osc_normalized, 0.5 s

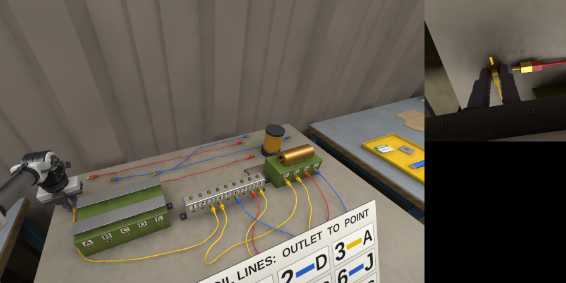R 818 281 15, 2 0 -100, 8 -100 0, 16. Base. Camera 250 -32 629, 74 -30 -61, -37 -93 0

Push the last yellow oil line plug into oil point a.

[0.000, 0.000, 0.154, 0.000, 0.000, 0.000, 1.00, 0.000, 0.000, 0.000]
